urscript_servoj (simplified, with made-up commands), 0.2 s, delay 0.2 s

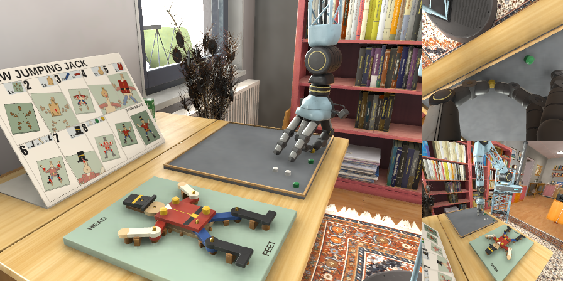R joints 48 47 4 137 14 -6 -75, 359 -279 18, 3 1 -100, 96 28 3, 8, tips 0 -18 158, 30 118 162, 0 13 160, -30 119 161. Torso joints 661. Base. Camera 931 579 421, -25 -90 -35, -96 28 -1
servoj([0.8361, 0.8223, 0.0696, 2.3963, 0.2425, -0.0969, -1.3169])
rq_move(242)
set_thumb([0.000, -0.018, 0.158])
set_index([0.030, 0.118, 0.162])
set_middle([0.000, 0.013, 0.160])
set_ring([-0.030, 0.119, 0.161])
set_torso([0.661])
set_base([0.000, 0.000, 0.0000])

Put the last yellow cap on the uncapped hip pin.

servoj([0.8137, 0.7319, 0.0524, 2.4215, 0.2445, -0.0312, -1.3055])
rq_move(255)
set_thumb([0.000, -0.015, 0.157])
set_index([0.030, 0.116, 0.164])
set_middle([0.000, 0.010, 0.159])
set_ring([-0.030, 0.115, 0.164])
set_base([0.000, 0.000, -0.0001])
